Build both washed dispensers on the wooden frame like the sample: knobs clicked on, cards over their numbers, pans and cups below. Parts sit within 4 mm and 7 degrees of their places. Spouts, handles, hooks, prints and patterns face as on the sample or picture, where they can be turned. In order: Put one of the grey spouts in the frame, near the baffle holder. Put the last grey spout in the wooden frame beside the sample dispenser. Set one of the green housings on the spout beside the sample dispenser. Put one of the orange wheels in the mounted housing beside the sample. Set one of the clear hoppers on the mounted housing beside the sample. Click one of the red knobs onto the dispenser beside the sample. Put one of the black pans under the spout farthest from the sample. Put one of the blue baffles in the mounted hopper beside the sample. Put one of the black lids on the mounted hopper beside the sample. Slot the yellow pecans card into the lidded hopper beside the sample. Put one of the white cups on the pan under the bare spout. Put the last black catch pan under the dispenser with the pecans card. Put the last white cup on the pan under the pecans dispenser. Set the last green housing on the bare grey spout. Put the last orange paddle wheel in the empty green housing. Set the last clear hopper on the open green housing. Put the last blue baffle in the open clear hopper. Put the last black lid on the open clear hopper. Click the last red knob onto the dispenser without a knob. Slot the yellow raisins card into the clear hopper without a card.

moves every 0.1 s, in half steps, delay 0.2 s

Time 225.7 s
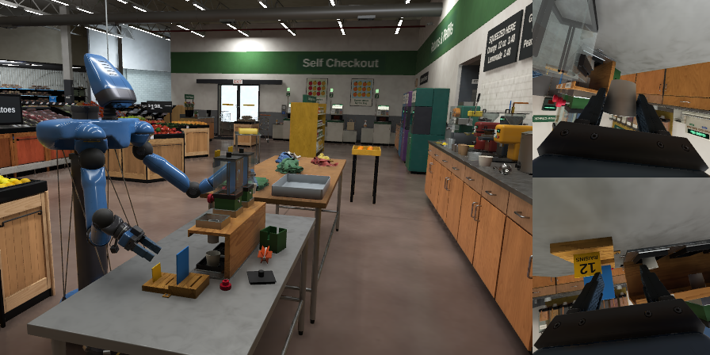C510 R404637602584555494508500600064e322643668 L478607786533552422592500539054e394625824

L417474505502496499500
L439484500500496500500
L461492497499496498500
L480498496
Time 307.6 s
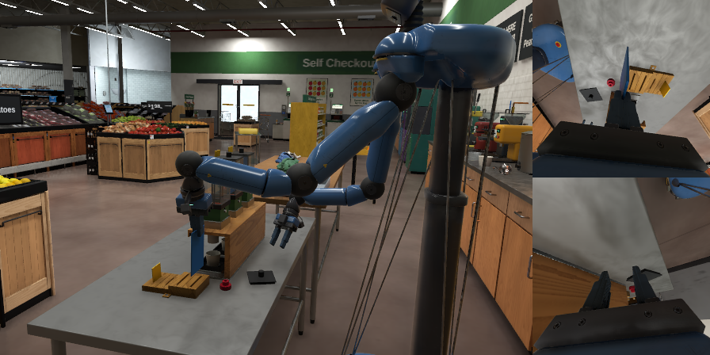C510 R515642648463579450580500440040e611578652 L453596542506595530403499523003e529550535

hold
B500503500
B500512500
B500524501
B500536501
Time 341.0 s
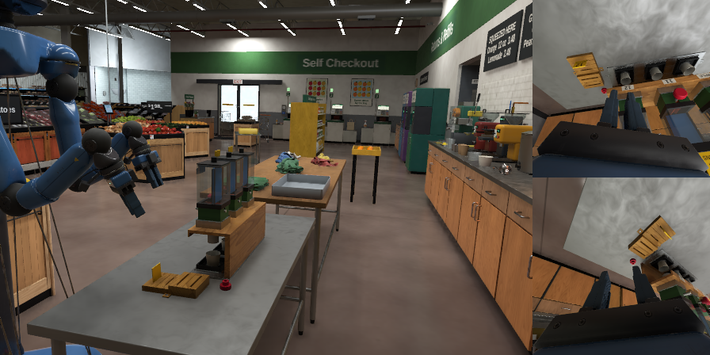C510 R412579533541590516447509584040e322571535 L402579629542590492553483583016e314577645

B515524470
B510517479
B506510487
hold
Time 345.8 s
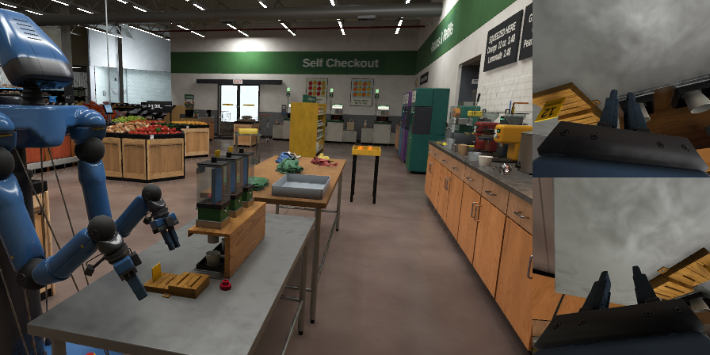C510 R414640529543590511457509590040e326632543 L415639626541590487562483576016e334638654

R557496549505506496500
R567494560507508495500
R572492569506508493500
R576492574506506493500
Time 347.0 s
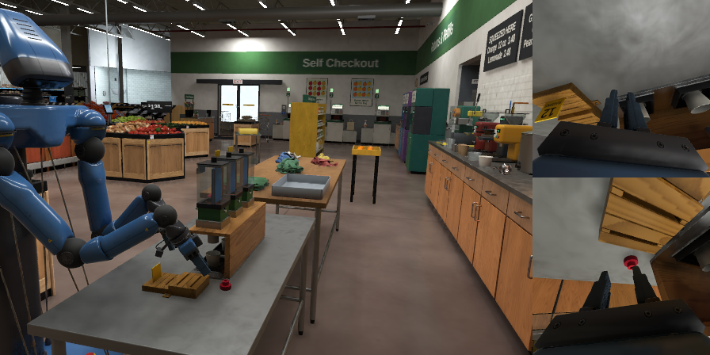C510 R457637570554583515471501596040e350619556 L415640626541590487562483576016e334638654

R525522516
R512512504
R503504501
hold
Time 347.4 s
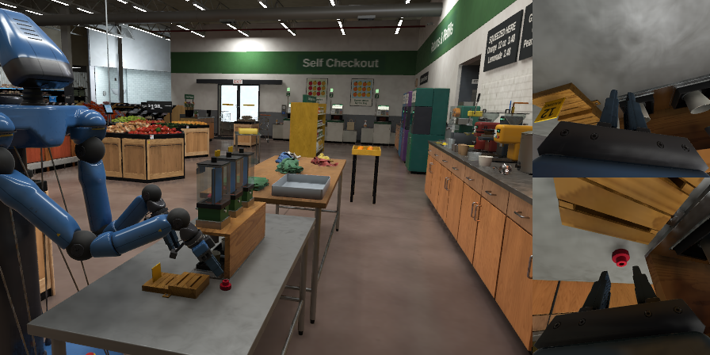C510 R465641577555582516472500596040e356614560 L415640626541590487562483576016e334638654

hold
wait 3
R507512502
R515524505
R520534508
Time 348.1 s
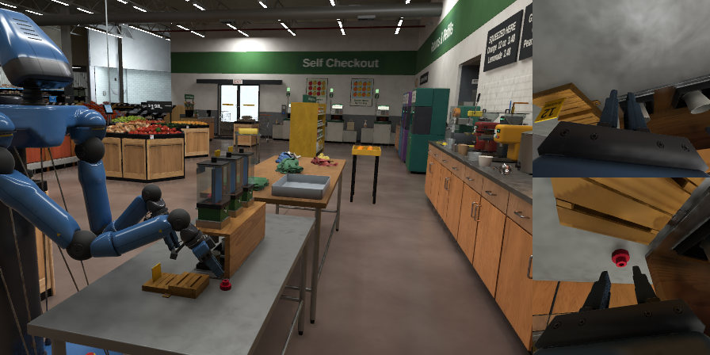C510 R465641577555582516472500596040e356614560 L415640626541590487562483576016e334638654

R524538508
R521530505
R514520503
R507508502
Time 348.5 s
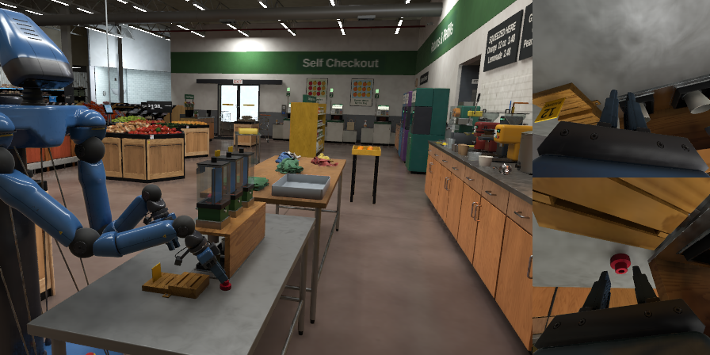C510 R469648579555582516472500596040e358611561 L415640626541590487562483576016e333638654

hold
hold
R498500501500502500460
hold
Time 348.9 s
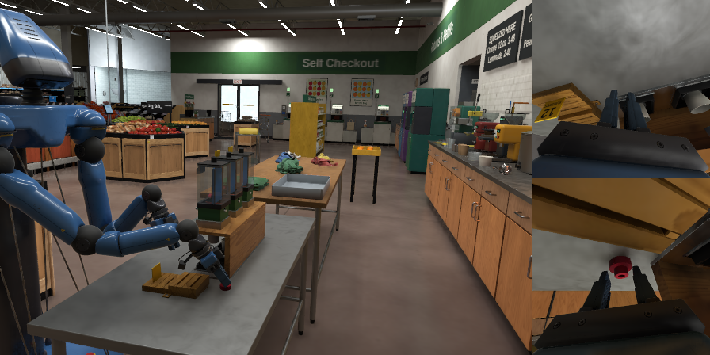C510 R471651579555582516472500596040e360610561 L415640626541590487562483576016e333638654

R500500500
hold
hold
hold
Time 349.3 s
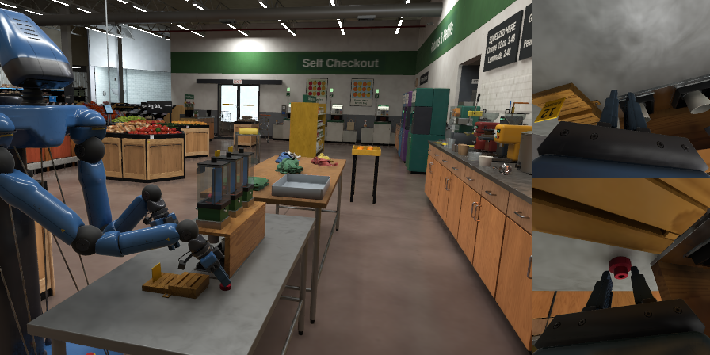C510 R471651579555582515473500596027e360610561 L415640626541590487562483576016e333638654

hold
hold
R500484500 L500494500494500500540
R498466501 L501486497485502501500
R493452505505502502500 L500476496477504500500
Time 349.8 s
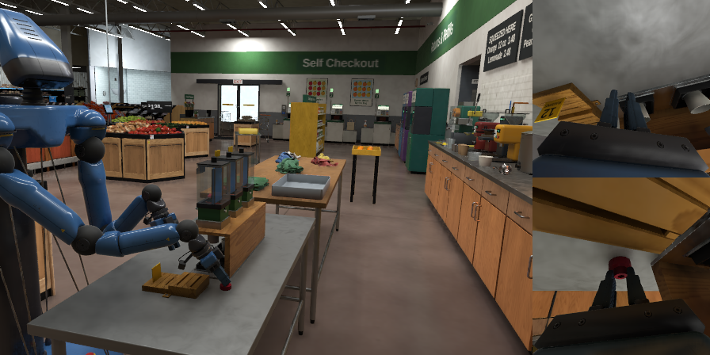C510 R471650579555582515473500596022e360610561 L415639626541590485562484577016e334638654

R486446507513504506500 L499470496470504498500
R474444512521508509500 L497464497466504500500
R461446516526510514500 L495458498466506500500
R454450519530510517500 L493454498464504501500
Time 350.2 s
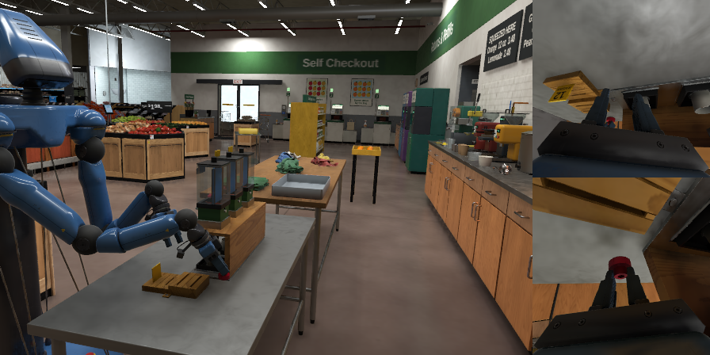C510 R469640580553582519476493597022e360609561 L415634625541586468564498577049e334638655

R451454518532510518500 L491452499464504501500
R449456517533510520500 L489450500464504501500
R447458518532508522500 L487450500465504502500
R444460514530508523500 L488448502463504503500
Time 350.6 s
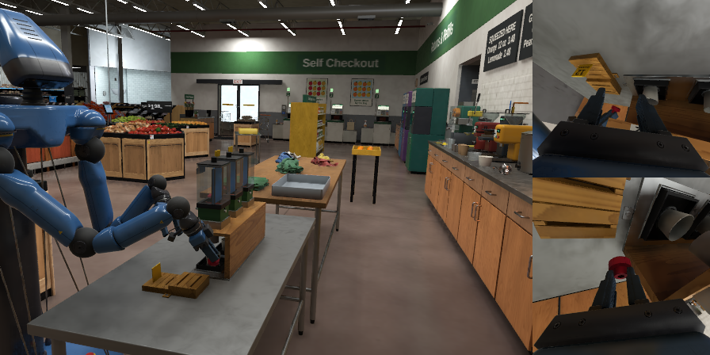C510 R458628585544582536487466593022e358612558 L413623625539572442567521571056e335638658

R442460511530508523500 L491448505463504505500
R441462509530506523500 L492450507465504504500
R443462506530506523500 L492450507465504504500
R444462504530508523500 L493450509463504505500
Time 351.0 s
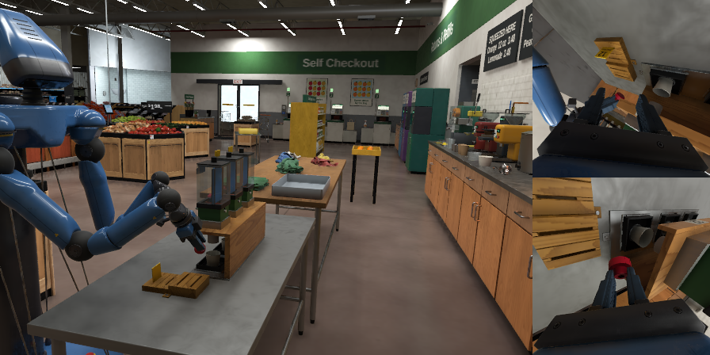C510 R445619587533579552500445584022e357613555 L411611626535555424568541561056e337638661

R446464503529508526500 L495450510463504503500
R449466502529506526500 L496454508467504504500
R454468502529506526500 L501460502472504504500
R458470507529506526500 L504474492479502501500
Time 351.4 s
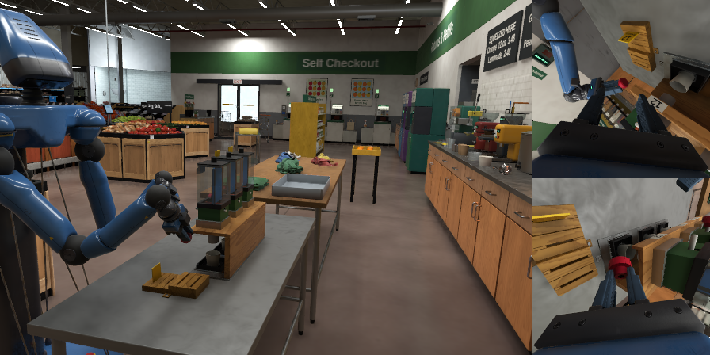C510 R435612588525572564514432571022e355615552 L410602628532536412568556547056e338638663

R461472515527504526500 L505490485487500500500
R466472523527504526500 L503498486
R470474535527502526500
R475478548527500526500
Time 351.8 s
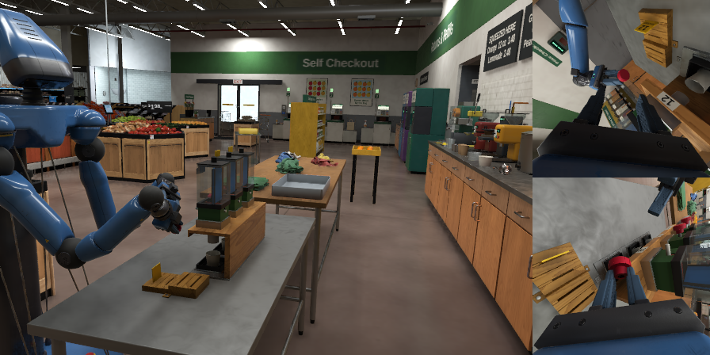C510 R426606590514561578531423555022e353617550 L411597626530524408567563539056e338638663

R480482561526498524500
R482486566524496523500
R484490566520496520500
R489494551514496514500
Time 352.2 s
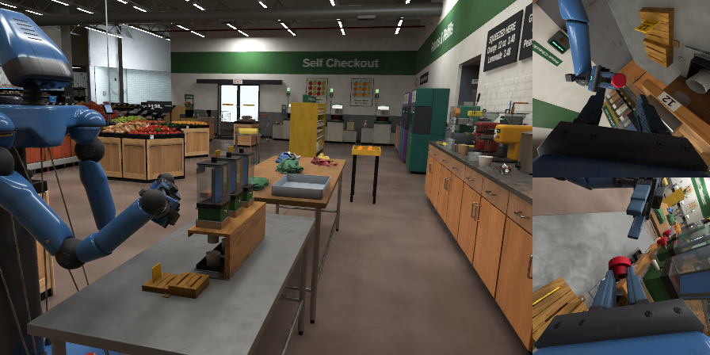C510 R420601601504547588546421540022e352618551 L411597626530524408567563539056e338638663

R492496535507498508500
R496498518503500503500
R500500504503500501500
hold
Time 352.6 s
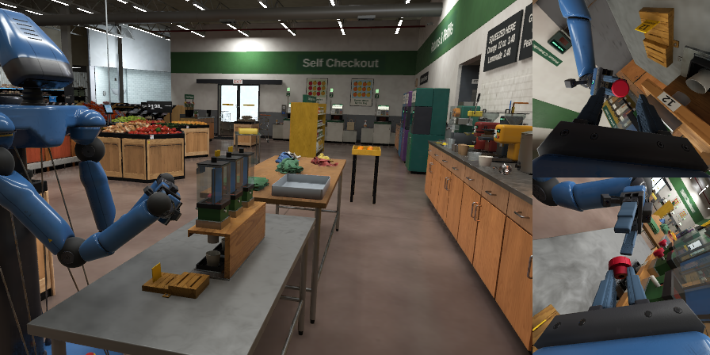C510 R418600612497539592553423534022e351618556 L411597626530524408567563539056e338638663

R499498498
hold
hold
hold
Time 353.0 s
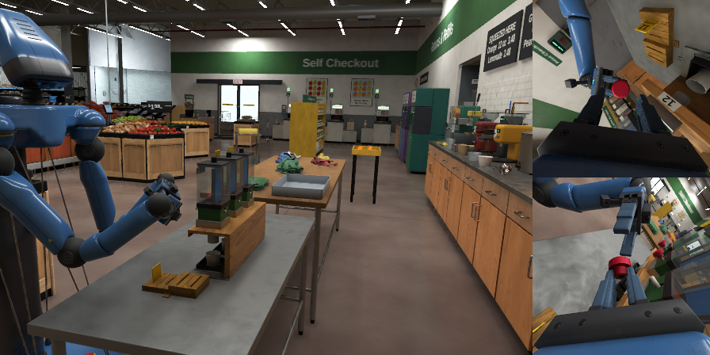C510 R418600612497538592553422534022e351618555 L411597626530524408567563539056e338638663

L503504486500502500500
L506510470
L510514458502502499500
L514514452
L513512459
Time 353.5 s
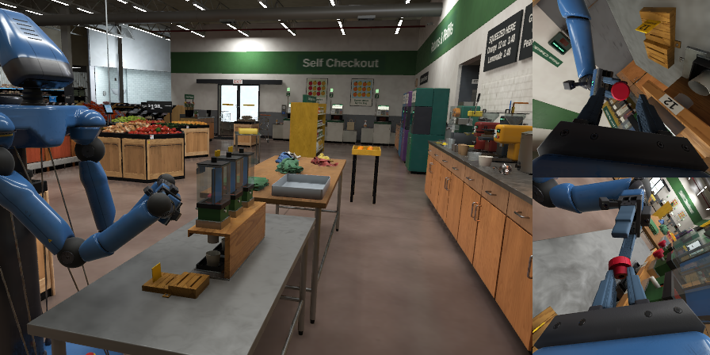C510 R418600612497538592553422534022e351618555 L412598623529524408568563538056e337638662

L507508474
L502502489
hold
L500500500
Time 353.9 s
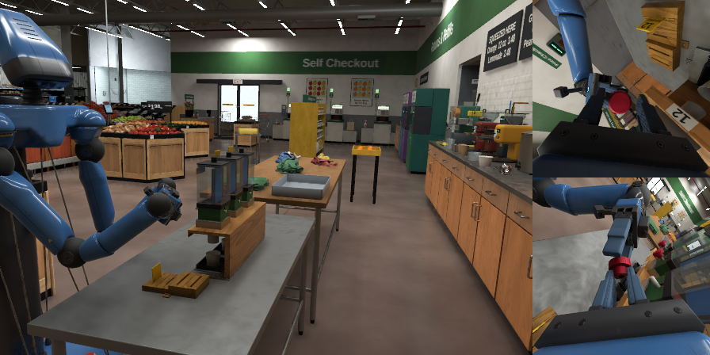C510 R418600612497538592553422534022e351618555 L414601614529525408568562538056e337638660

L500500500500500500460
L500500500500500500460
L500498500500500500460
L500498500500500500460
L500500500500500500460
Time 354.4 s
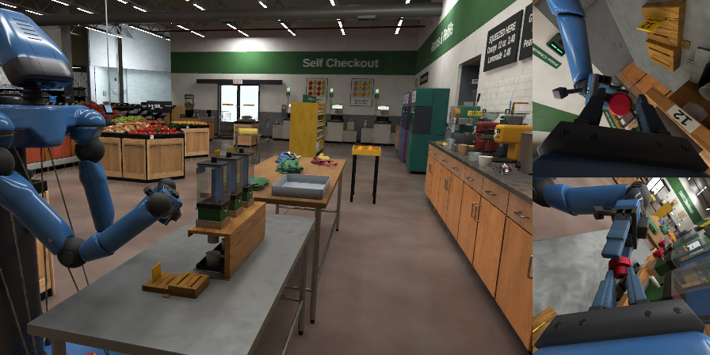C510 R418600612497538592553422534022e351618555 L414601614529525408568562538047e337638660

hold
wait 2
R500498500500500500521
hold
hold
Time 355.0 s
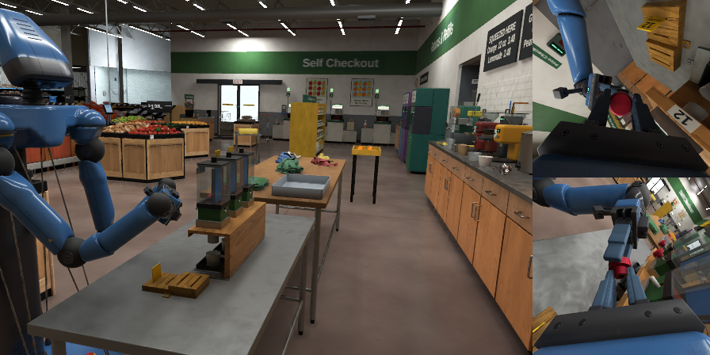C510 R418600612497538592554423534022e351618555 L414601614529525407568562538038e337638660

R498500501
hold
R500500500
hold
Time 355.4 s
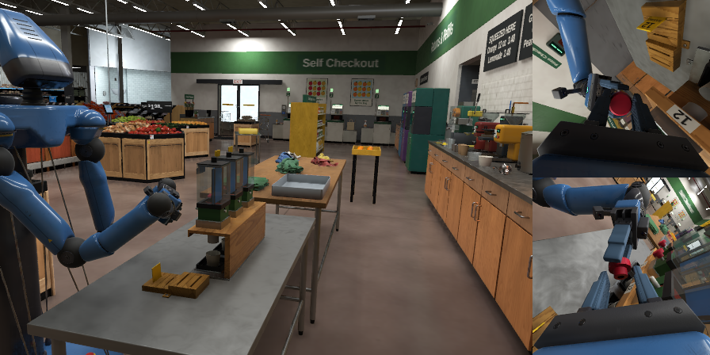C510 R418600612497538592553422534043e351618555 L414601614529525408568562538038e337638660

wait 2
R500494487 L495494515
R500488470500500500475 L490490529
R500482455 L488488536497498503500
R500480447499498496500 L489486538493494509500
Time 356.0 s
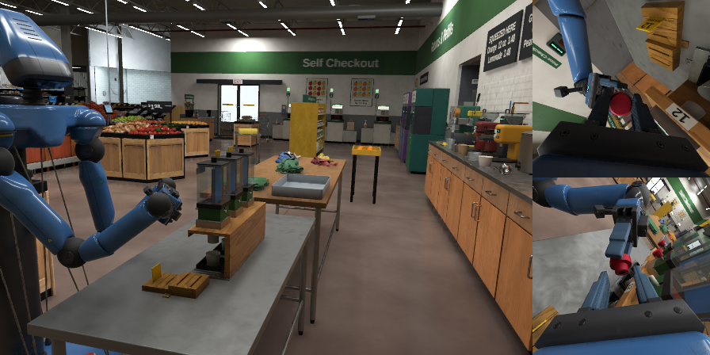C510 R418599610497538592554422534043e351618555 L414601616529525408568562538038e337638660

R498492448497496491500 L487484535488490513500
R494508455496494482500 L489484528481486518500
R489522466495490474500 L494482524478482521500
R486532473493488470500 L498482522479482523500
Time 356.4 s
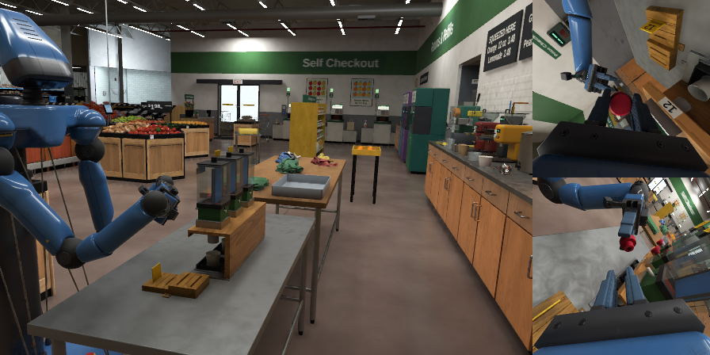C510 R418597599498540592549420536018e353617550 L411598624533521408561570537038e335638661

R484536480493486469500 L501482521479482523500
R485534482492486467500 L505482519478480521500
R486534484490486467500 L510482520477480519500
R487532488493486469500 L515482522477478519500
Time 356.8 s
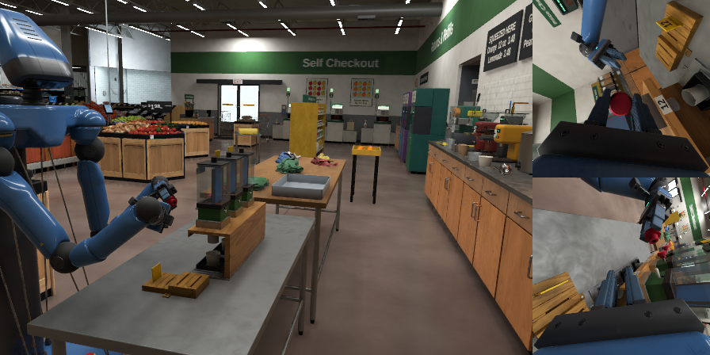C510 R415604593499544590526414543018e349620548 L411594629542512410542585532038e330639661

R488530490493484469500 L522484524479478518500
R490528489493484469500 L531486525479476518500
R491526488493484469500 L540492521481474518500
R491522488493484469500 L544500516480474516500
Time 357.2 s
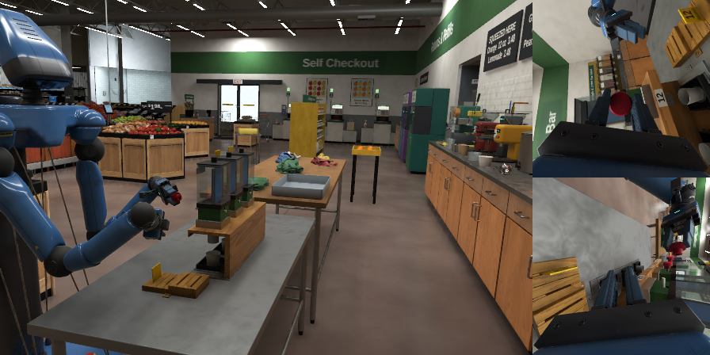C510 R412611590501550587499413550018e345623548 L415590634556505417525594522038e326639659

R491518486495484468500 L548510510480474516500
R493518486495484468500 L550518503480474516500
R495516487495484468500 L545526496481474513500
R498514488493484469500 L538532492485476510500
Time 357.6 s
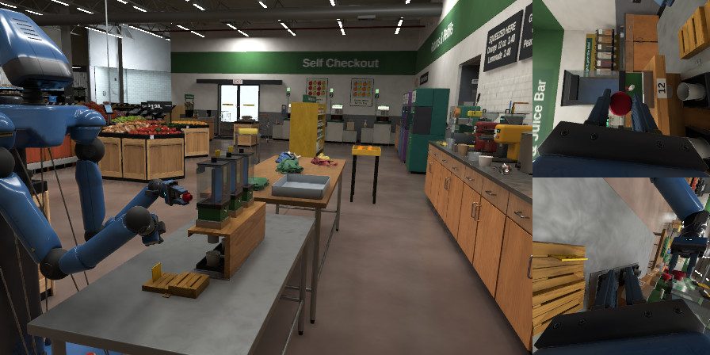C510 R410616587503553585472419552018e341625547 L425591637570502429509599511038e324639659

R497512486493484469500 L527530492490482508500
R497510486495484468500 L517522494494490507500
R498510484493484469500 L507512495497496503500
R499510481493484469500 L501504497498498501500
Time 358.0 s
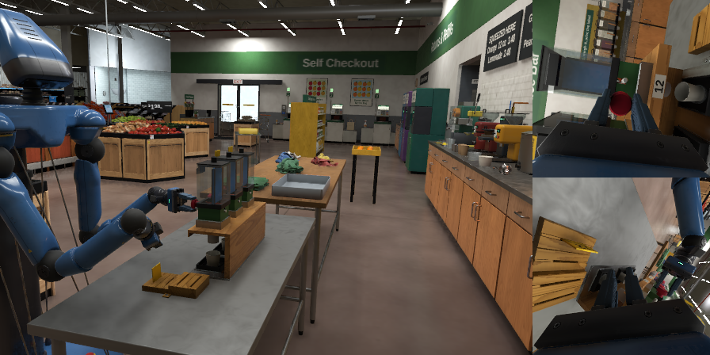C510 R410619584506556582444434550018e338627547 L433598635581501441500600501038e319639657

R499510481493484469500
R498510482493484469500
R497510480491484469500
R498510477491484469500
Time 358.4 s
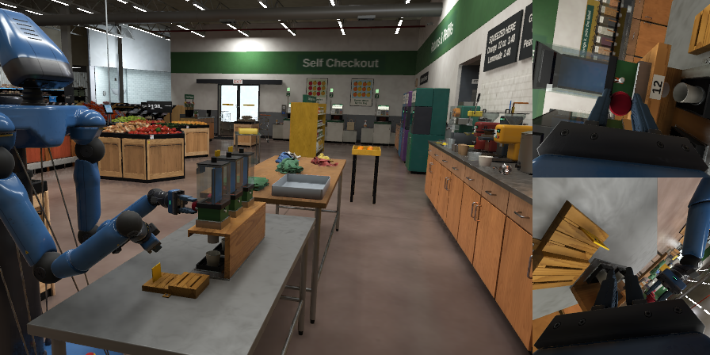C510 R409621580510559580427450546018e337628546 L433598635581501442499600500038e318639657

R498510477489484470500
R498512477489484470500
R497516480489484470500
R497518480487484471500
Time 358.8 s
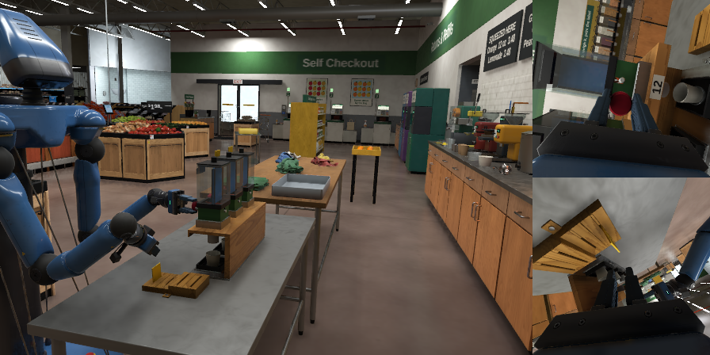C510 R409624575515562577411475537018e334629545 L433598635581501442499600500038e318639657

R494522485488482473500
R493528492488484479500
R492528503491488486500
R495522510493492494500
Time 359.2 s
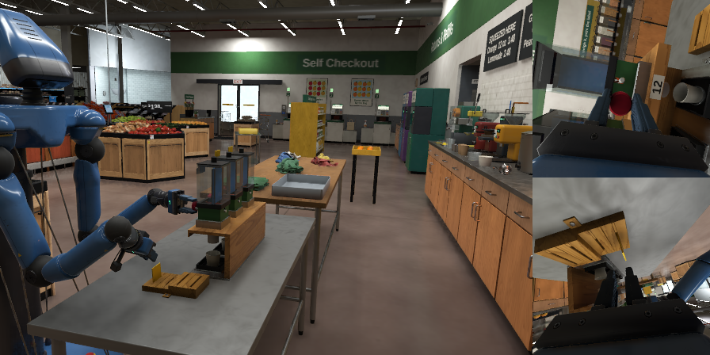C510 R408628572518565574404495528018e331630545 L433598635581501442499600500038e318639657

R496514508
hold
hold
L500498500
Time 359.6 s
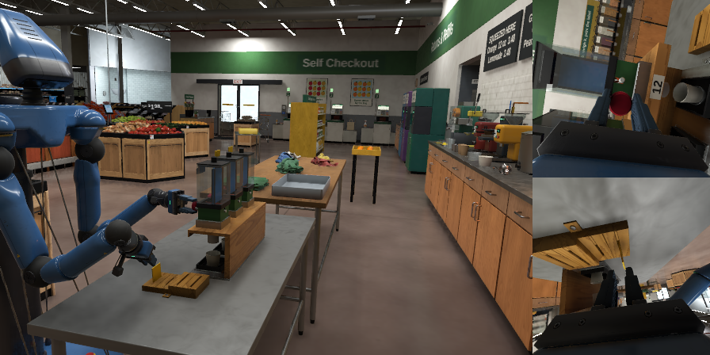C510 R407632573517567572403500523018e329632546 L433598635581501442499600500038e318639657

hold
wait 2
R502510510
R502522523501500497500
R505530532
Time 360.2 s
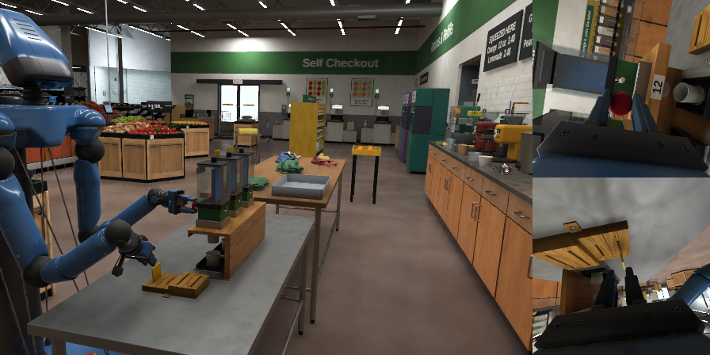C510 R407632573518567572403500524018e329632546 L433598635581501442499600500038e318639657

R509532535
R507528531
R504520522
R502510510
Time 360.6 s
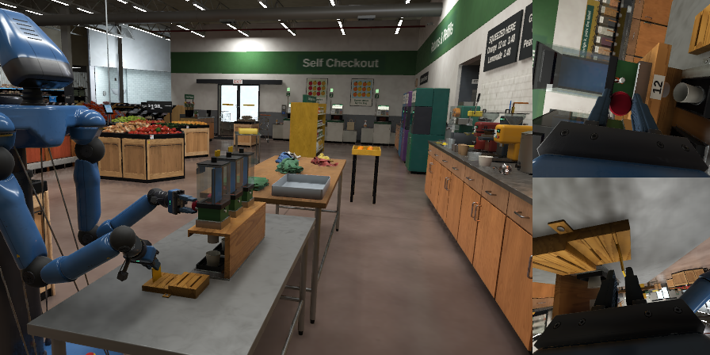C510 R409639580518567572403501523018e326633548 L433598635581501442499600500038e318639657

hold
hold
R500498500500500500482
hold
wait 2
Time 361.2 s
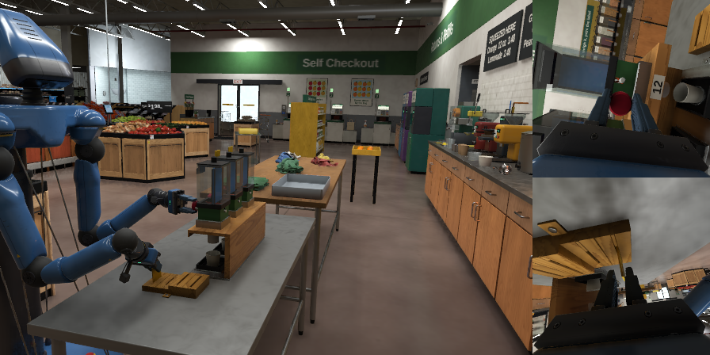C510 R409641582518567572403501524018e326633550 L433598635581501442499600500038e318639657

hold
hold
hold
hold
R500486500 L498496507501496504500
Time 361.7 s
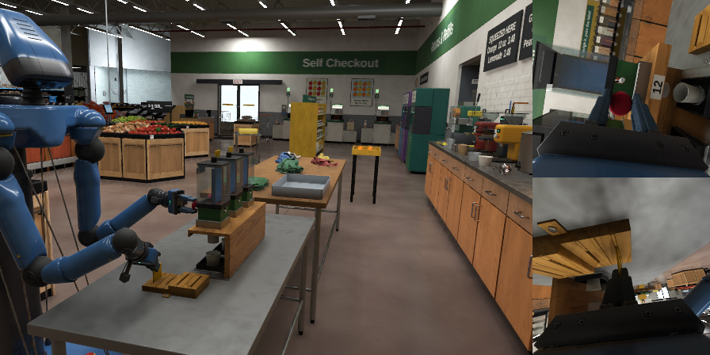C510 R409641582518567572403501523003e326633550 L433598635581501442499600500038e318639657

R500470500 L493494511502490506500
R502452499 L482498502502490506500
R507436502 L469504490500494504500
R519422506500502500500 L458504473499500498500
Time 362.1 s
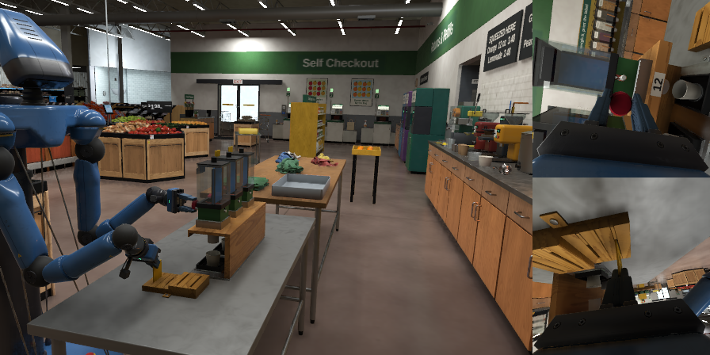C510 R409635582518567572403501524003e328632549 L432598636584504446496600501038e316639657

R533416509 L459502460500506494500
R547416511501502497500 L478500463499506492500
R556418513503504497500 L497498474498504494500
R559418515504504499500 L503500486
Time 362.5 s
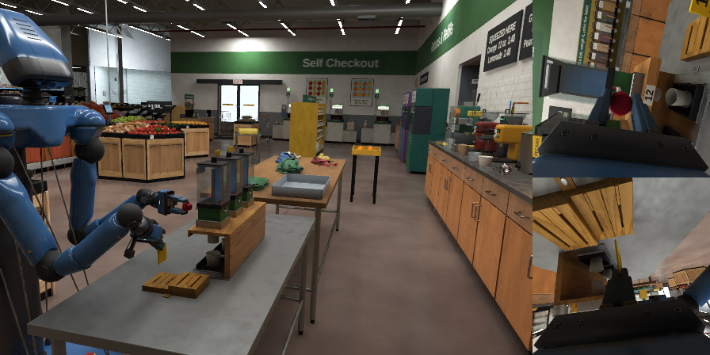C510 R415619583519567572403501525003e337628549 L424598630583502445498600501038e308638657

R557418515504504499500 L502500495
R557418515
R555416516503504497500
R556416518503504497500
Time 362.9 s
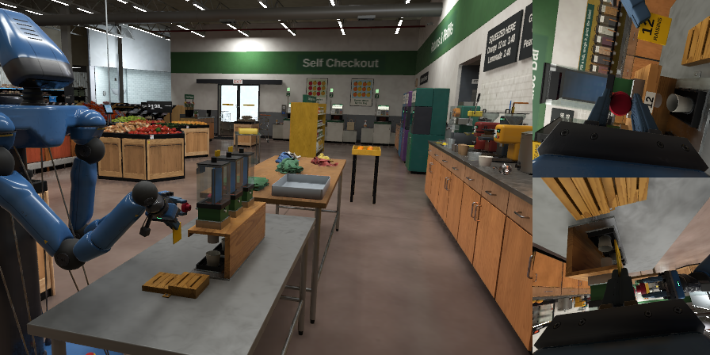C510 R429599587522565573404502527003e356614549 L425598627583500444500600500038e307638657

R555420516504504499500
R548424514504504499500
R539434513
R529450510501502497500
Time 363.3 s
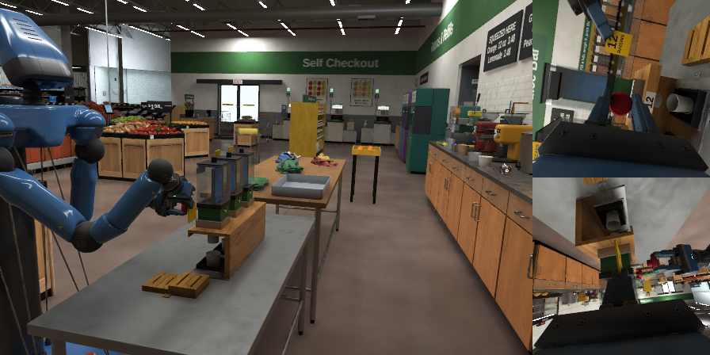C510 R439584590524563574404502529003e366603550 L425598627583500444500600500038e307638657

R519466506
R509484501502502499500
hold
R500500500
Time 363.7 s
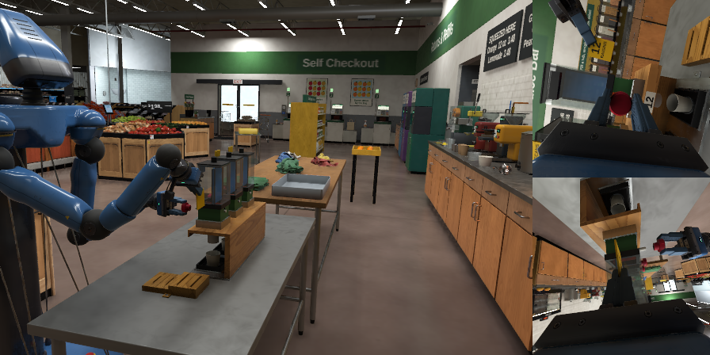C510 R445574592526562574405503531003e372593551 L425598627583500444500600500038e307638657

hold
hold
L504498499
L509498497
L511498496
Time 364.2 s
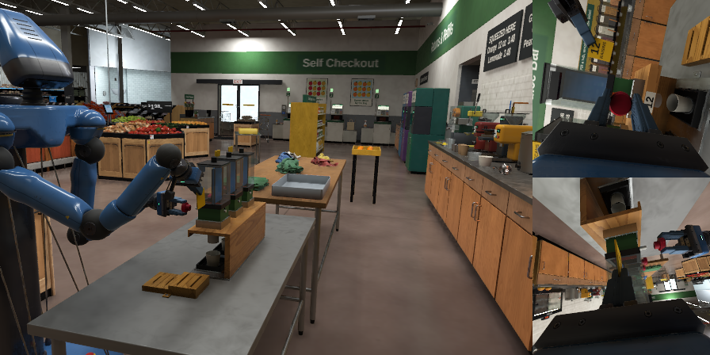C510 R445574592526562574405503531003e372593551 L425598627583500444500600500038e307638657

L511498496
L509500497
L509500497
L509498497
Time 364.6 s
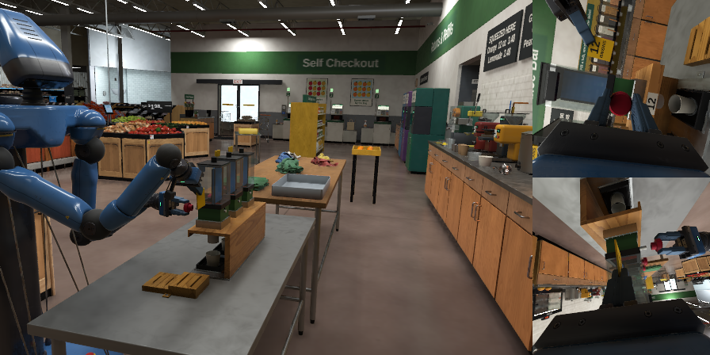C510 R445574592526562574405503531003e372593551 L428598626583500444500600500038e310638658

L509498497
L509498497
L511498496
L512500498
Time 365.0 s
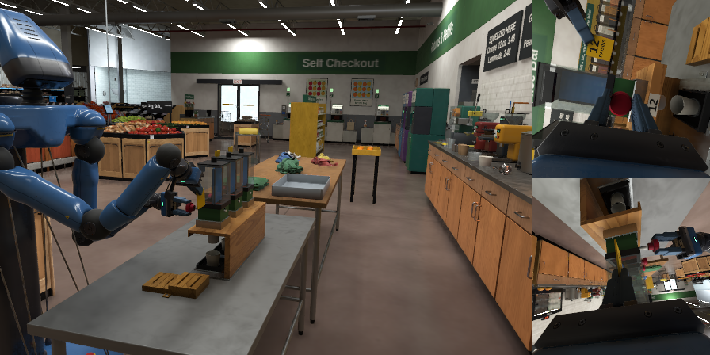C510 R445574592526562574405503531003e372593551 L430598625583500444500600500038e312638658

L510500498
L510500498
L509500497
L509498497
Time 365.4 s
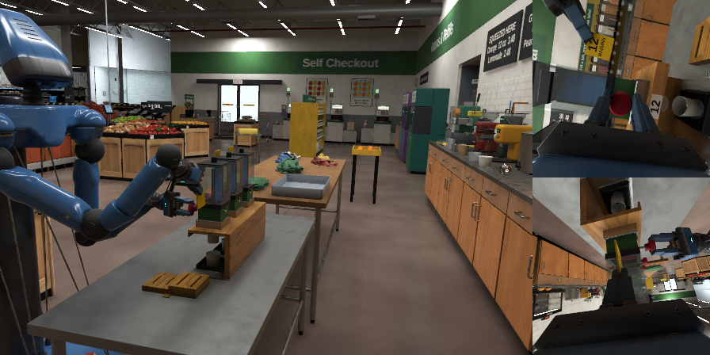C510 R445574592526562574405503531003e372593551 L432598625583500444500600500038e314639658

L510498498
hold
L500500500
hold
